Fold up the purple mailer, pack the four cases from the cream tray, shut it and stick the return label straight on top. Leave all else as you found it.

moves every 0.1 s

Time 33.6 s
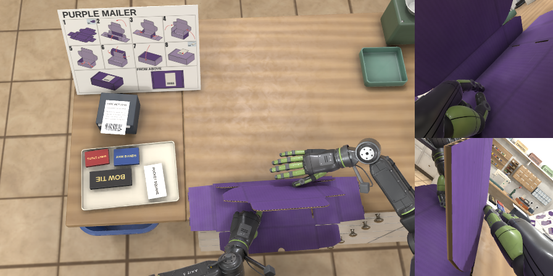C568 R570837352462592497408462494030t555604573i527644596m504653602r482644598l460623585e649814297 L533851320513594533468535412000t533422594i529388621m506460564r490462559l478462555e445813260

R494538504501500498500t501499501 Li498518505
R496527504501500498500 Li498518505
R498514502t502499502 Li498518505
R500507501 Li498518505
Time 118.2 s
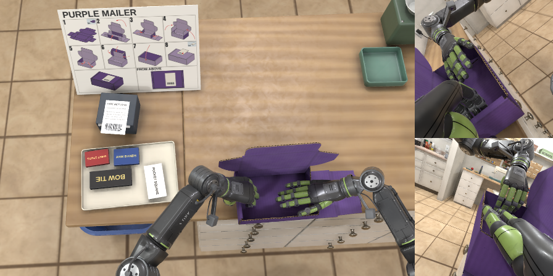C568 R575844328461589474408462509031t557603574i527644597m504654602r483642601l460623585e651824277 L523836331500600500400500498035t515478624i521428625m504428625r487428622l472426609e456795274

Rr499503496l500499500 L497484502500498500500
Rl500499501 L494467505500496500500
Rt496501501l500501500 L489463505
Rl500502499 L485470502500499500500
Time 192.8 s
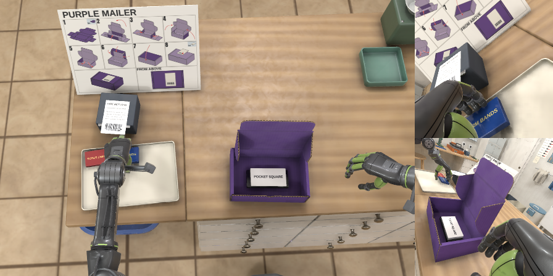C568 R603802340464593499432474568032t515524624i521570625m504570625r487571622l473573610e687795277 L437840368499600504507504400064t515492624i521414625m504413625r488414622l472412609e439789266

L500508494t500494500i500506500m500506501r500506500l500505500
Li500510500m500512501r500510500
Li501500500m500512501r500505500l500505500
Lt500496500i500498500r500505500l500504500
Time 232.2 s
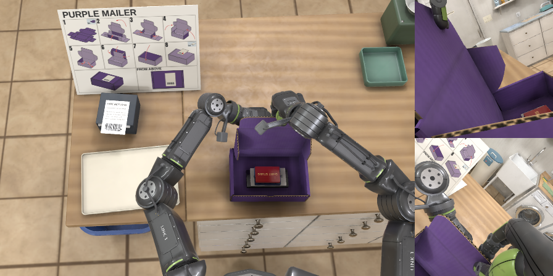C568 R546778375500600498479502598000t517540623i521553625m507550625r487547622l472549609e612755311 L544820376535590475406534492010t515466625i521441625m504440625r487440622l472438610e466796326

hold
hold
hold
hold
hold
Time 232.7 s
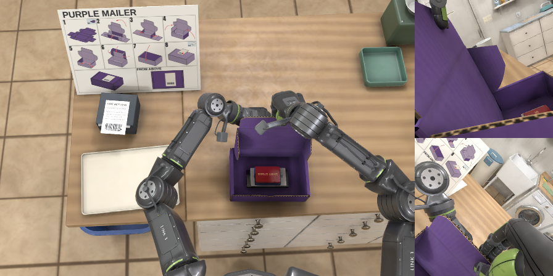C568 R546778375500600498479502598000t516540623i521553625m504549625r487547622l472549609e612755311 L544820376535590475406534492010t515466625i521441625m504440625r487440622l472438610e466796326

R503498498
hold
hold
hold
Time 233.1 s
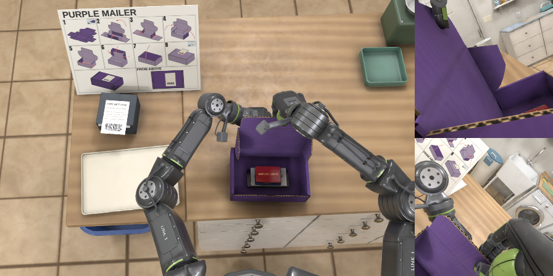C568 R547778375500600498479502598000t516539623i521553625m504549625r487547622l472549609e612755311 L544820376535590475406534492010t515466625i521440625m504440625r487440622l472438610e466796326

R501499495508500501500
R501501491515500503500 L501499499
R501501488518500504500
R501503488518500504500t502530485m501489493r501495498
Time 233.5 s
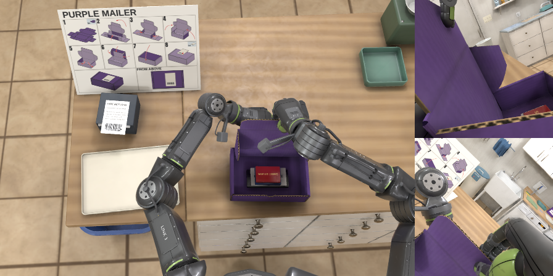C568 R546778372496598520479480596000t516540623i521553625m504549625r487547622l472549609e620758310 L545820376535590475406534492010t515466625i521441625m504440625r487440622l472438610e466796326

R500504489518500504500
R500505490517500504500
R499506490517500504500 L501499500
R499507490517500504500t502529485m499487493
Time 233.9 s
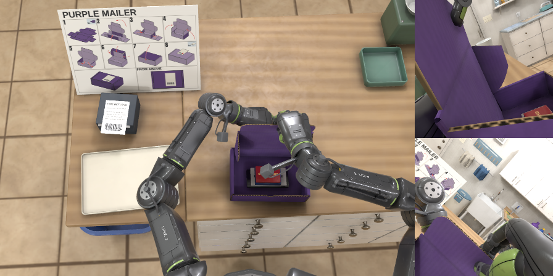C568 R546778369491589545481454587000t516540623i521553625m506550625r487547622l472549609e628764308 L545820376535590475406534492010t515466625i521441625m504440625r487440622l472438610e466796326

R499508489518500504500e513515496
R498509490518500504500e510518496 Le500497501
R498510490517500504500t502528486r502494497l501498499
R498511490517499505500
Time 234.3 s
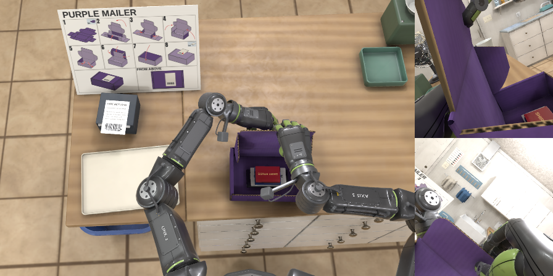C568 R546778365486573567484432571000t515540623i521554625m503550625r487548622l472549609e633770306 L545820376535590475406534492010t515466625i521441625m504440625r487440622l472438610e466795326

R499513490518499505500
R499515489518500505500
R498518490517500504500
R498520491517500504500e500528495
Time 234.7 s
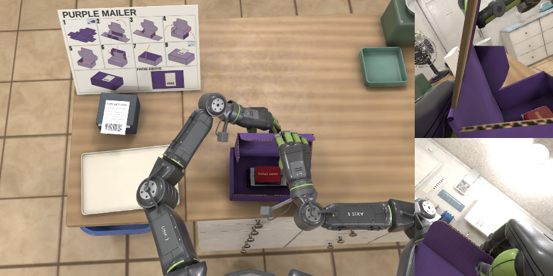C568 R546781361483551584488414550000t515541623i521553625m503550625r487548622l472549609e635781304 L545820376535590475406534492010t515466625i521441625m504440625r487440622l472438610e466795326

R498522495517500505500t505530484i499482491m502490494r502494497
R498522499517500506500
R498522501517499505500 L500498499
R498521501517499505500t504524489i500487494m502491496r501494497l500499500 L500496499
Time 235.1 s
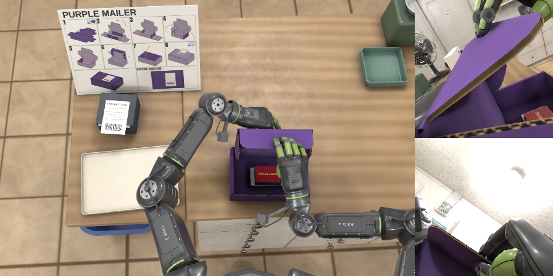C568 R546787360481526595494403525000t514540623i519553624m503551625r487550623l473548609e634792302 L545820376535590475406534492010t515466625i521441625m504440625r487440622l472438610e466795326

R498521501516499505500t501509497i500496499m501497499r500497499l500499500e491521496 L500492499
R498521501514500504500t500500499i500502500m500501500r500500499l500501500 L499490499
R497518499509501503500t501498499i500504500m499503500r500502500l499503500 L499488500
R498514498503502502500t501502499i500501500m500499500r501499499l500501500 L500488500
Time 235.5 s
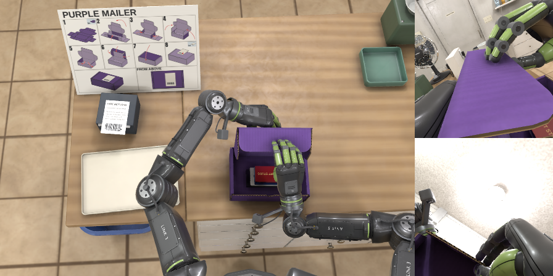C568 R546793361482508598498400508004t514537623i519555624m502555626r486554624l472550609e631800300 L545816376535590475406534491010t515466625i521441625m504440625r487440622l472438610e466794327

R499511497500504501500t501500499i500502500m500500499r501499499l500503500 L501487499
R500511497498504500500t500492501i500509501m500509500r501509498l500510500 L501487499
R500512498496502499500t501488500i501513500m500511499r501512498l499519501 L500487500
R501512500494501499500t501490501i502510500m502509498r500514499l500513500 L500488500
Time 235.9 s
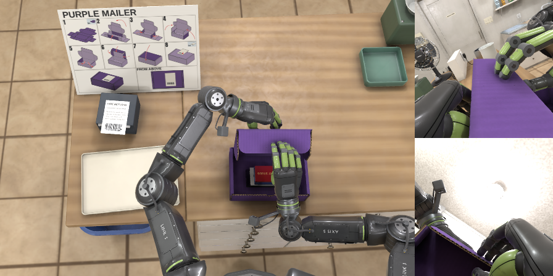C568 R546797360486511598498401511023t515528624i520566625m502567627r487565622l472563610e629803299 L544811377535590475406534492010t515466625i521441625m504440625r487440622l472438610e466792328

R501512501492501499500t500489501i502515499m502513497r501512498l500514500 L501488500
R501512501492500499500t500494501i502512500m502509497r502511497l501509499 L501488499
R501511502492500499500i501510499m503506497r502509497l500508500 L501490499
R501510503492500499500m502500499 L500491499
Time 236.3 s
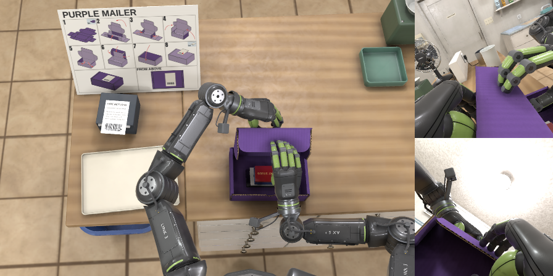C568 R546801360486521597498402521046t515521624i522580625m505582624r489579619l472574609e630804299 L545807377535590475406534492010t515466625i521441625m504440625r487440622l472438610e467790328

R500511504492500498500i500500499m502496499r500502499 L500492500
R500511504493500498500i500497501m501494500r499496501e500497502 L500493499
R501510505493501499500i499494501m500492500r499494502 L501495499
R501508507494501499500i499493501m500490500r499494502 L501496499
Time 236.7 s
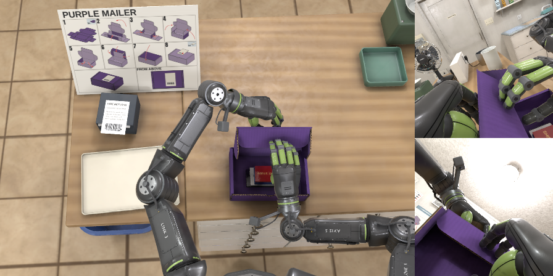C568 R546805362486530594496405530044t515521625i521577625m506581624r488576621l472575609e630804299 L545805377535590475406534491010t515466625i521441625m504440625r487440622l472438610e467789329

R502507508494500499500m500488500 L501496498
R502506507495500499500m499488500
R502504504496501499500m499490500 L501497498
Rm499494501
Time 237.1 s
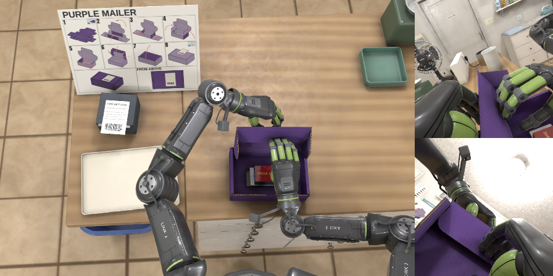C568 R546807364487536593495407535035t515521625i521573625m505568624r488574621l472575609e630803299 L545804377535590475406534491010t515466625i521441625m504440625r487440622l472438610e467788329

R501500500 Li501499501
Rm499500501r500499501
Rm499502501
Rm499503501
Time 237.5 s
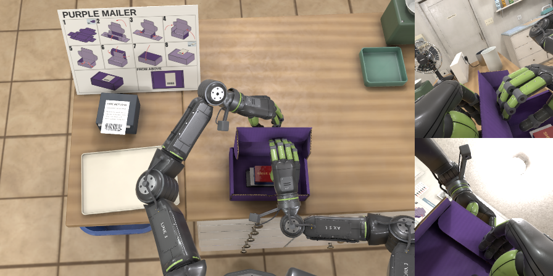C568 R546808364487536592495407535035t515521625i521573625m504568625r488573622l472575609e630803299 L545804377535590475406534491011t515466625i521441626m504440625r487440622l472438610e467788329

Rm499504501
R501498498501499500500m500504501r500499500 L504496498
R501492492502499500500m500505501 L512488498
R500487486503499501500 L519480497500499500500i500499500
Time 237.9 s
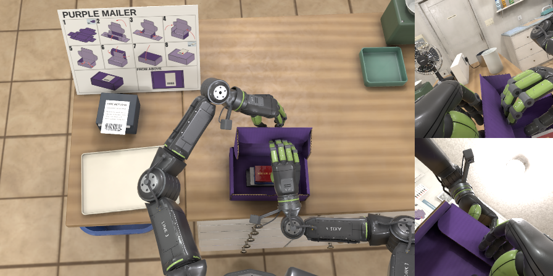C568 R546806362486534593495406534036t515521625i521573625m504570625r488573622l472575609e630803299 L548801377535590475406534491010t515466625i521441626m504440625r487440622l472438610e468787330

R500484483503499501500m500505501 L521477496
R500483482e503495501 L517480494501499500500e507489504
R500481480499499500500m500503500e503492502 L510488491i500499500
R499485478497500499500e502494502 L503495486501499500500
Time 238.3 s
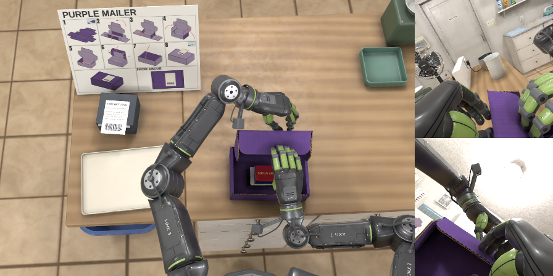C568 R546799354485534593495406533038t515521625i521573625m504575626r488573622l472575609e632802299 L553795375535591476406534490011t515466625i521441626m504440625r487440622l472438610e470784331

R500496475495500499500e501502499 L500501478502499500500
R500507472494500499500m500499500e500508496 L500502472503499500500
R500514472493500499500m500498500e499511495 L500505470503499500500
R500515473491500498500m500497500e498511495 L501507470503499500500
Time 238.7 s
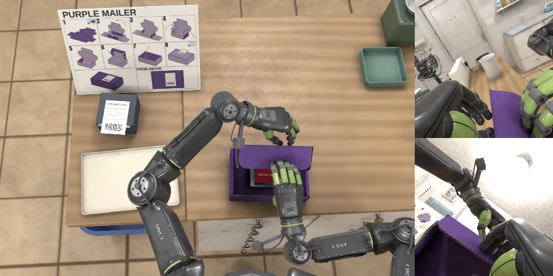C568 R546803343486543589494410542038t515521625i521573625m504576626r488573622l472575609e632804298 L553796364536591481407534490010t514465624i521440626m504440625r487440622l472438610e462786327

R501518475489500498500m500496499e498510495 L501510471502499501500
R501516479490500498500m500496499 L501510475502499501500
R501509488494500499500 L501505485501500500500
L501501494t502501500
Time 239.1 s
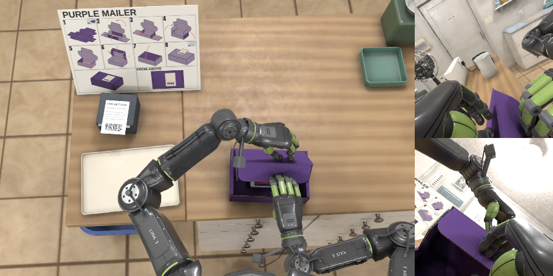C568 R546809336487553584492415552037t515521625i521573625m504572625r488573622l472575609e631808296 L553800356535592484407534490010t513465624i521440626m504440625r487440622l472438610e456789323

Lt503502500
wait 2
Lt503501501
R500499499m500501501
Lt504501501
hold
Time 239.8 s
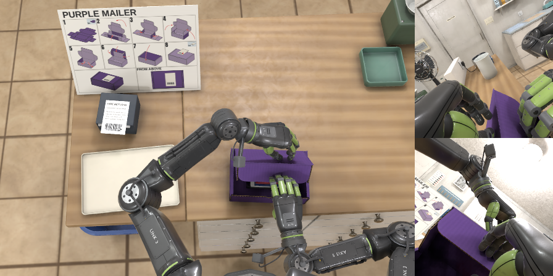C568 R546809336487553584492415552036t515521625i521573625m504571625r488573622l472575609e630808296 L553800356535592483407534490011t514466624i521440626m504440625r487440622l472438610e456789323

hold
Rm501502501
R500502497499500500500 L501502495
R499510489494502499500m500503501 L501508485502501500500
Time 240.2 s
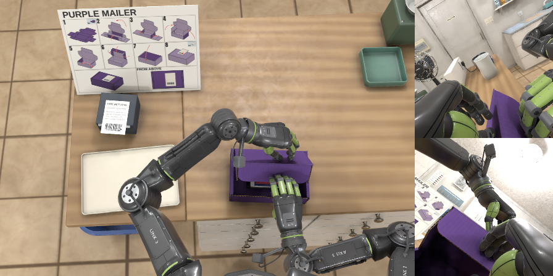C568 R545809336487553583492415553036t515521625i521573625m505571625r488573622l472575609e630808296 L553800355535592484407534490011t515466625i521440626m504440625r487440622l472438610e456789323

R499517483489503498500 L501514477502502500500
R499518484489503498500e492518492 L500515476502502500500t503501500
R499516489491502498500e495519489 L500513480502501501500
R500514493492501499500m500503500r500501500e498514491 L501512485502500501500
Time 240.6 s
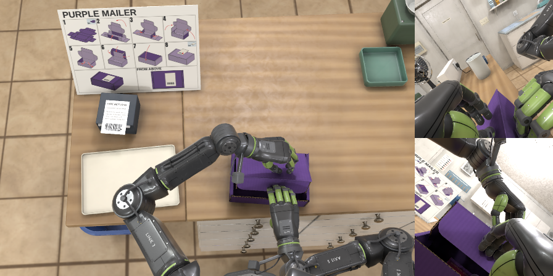C568 R545817330491566575492425565037t515521625i521573625m504572626r488572622l472575609e626816293 L553806347535593486406534494010t515465624i521440626m504440625r487440622l472438610e451792320

R501511495494500500500e501508494 L501512489
R501508496496500500500e501507494 L501513490501500500500t503502501
R501506497e501509492 L501512490501499500500
R501505497e501510491 L501513491501499500500
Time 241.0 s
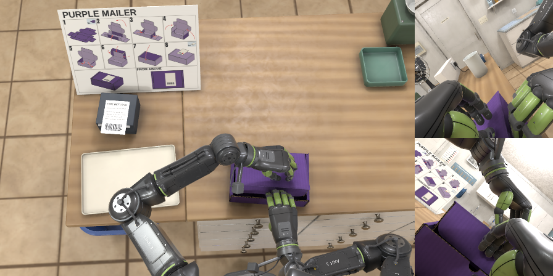C568 R545822328491571570492429570036t515521625i521573625m504570625r488573622l472575609e626820290 L552811343535593489406534494010t515465624i521440626m504440625r487440622l472438610e449794317

R501504497500500500500e501509492 L501513491501500500500
R501501498m499506501 Lt503503501
hold
Rm499507501r500501500 Lt504504501
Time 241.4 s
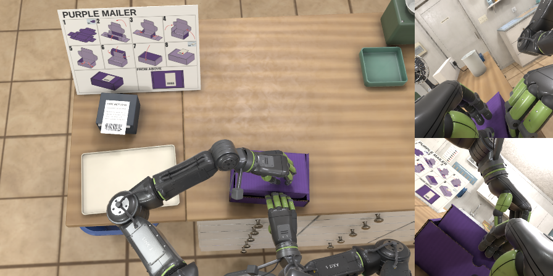C568 R545823327492571570492429570036t515521625i521573625m504570625r488573622l472575609e626822287 L552814342535593490406534494009t514465624i521440626m504440625r487440622l472438610e448795316

Rm499508502 L501502498
R501498501 Lt504505501
Rm500508502
hold
